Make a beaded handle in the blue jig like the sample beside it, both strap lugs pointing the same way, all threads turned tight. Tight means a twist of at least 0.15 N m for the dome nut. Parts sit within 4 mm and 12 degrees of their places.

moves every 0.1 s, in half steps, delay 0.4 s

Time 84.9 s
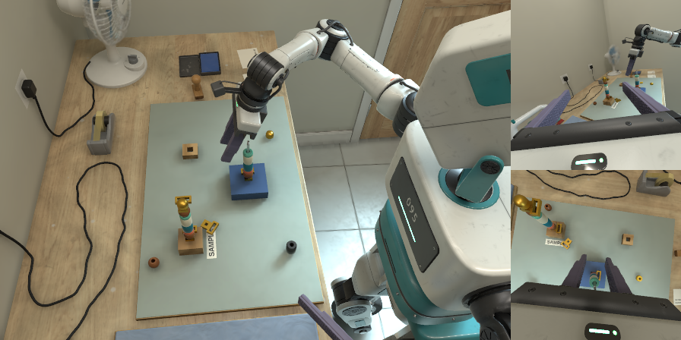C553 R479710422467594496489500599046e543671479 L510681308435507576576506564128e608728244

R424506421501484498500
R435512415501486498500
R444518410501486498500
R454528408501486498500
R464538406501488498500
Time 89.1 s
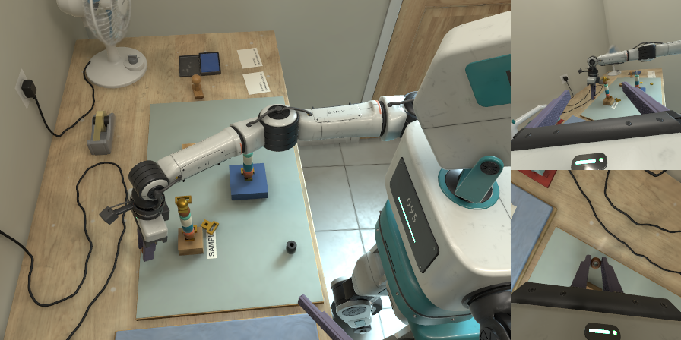C553 R438735370481598491456500590026e516674413 L510681308435507576576506564128e608728244

R548436563500510498500
R556442563500510498500
R564448561501508498500
R569456560501508498500
R573460557500510498500
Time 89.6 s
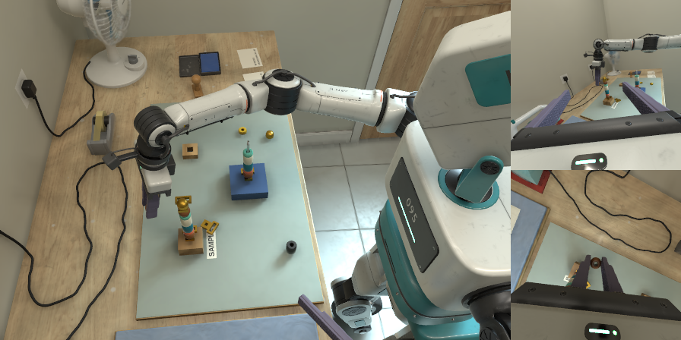C553 R445714388480598492463500593026e518666436 L510681308435507576576506564128e608728244

R579464556500510498500
R583470555500512498500
R584474552499512496500
R584480552501512496500e552486564
R586488552501514498500e558488564
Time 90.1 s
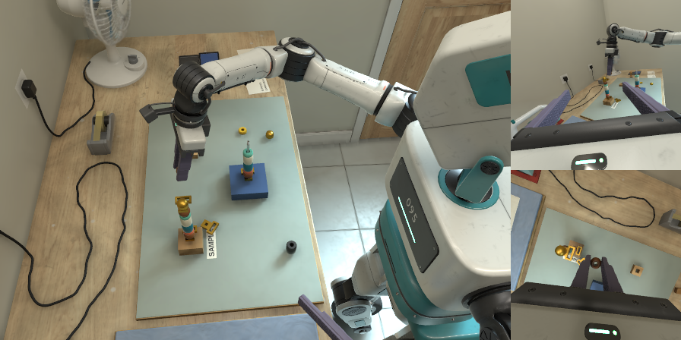C553 R465702404479598494472499596026e527663459 L510681308435507576576506564128e607728244

R584498550500514498500e556498557
R577506548499514496500
R557510540499512496500
R537512528500510498500
R520510516
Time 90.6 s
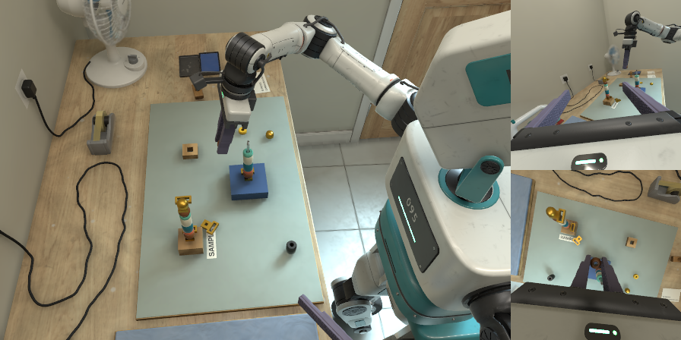C553 R490697420478598497486500599026e542662477 L510681308435507576576506564128e608728244

R510508508501504498500
hold
R500502500500500500500
R500500500
hold
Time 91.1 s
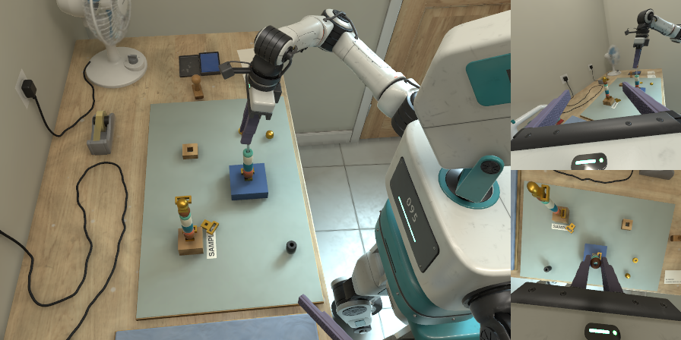C553 R498699426479598499492500600026e550664483 L510681308435507576576506564128e608728244

R500502500
R500512500
R500526500
R500532502
R500534502
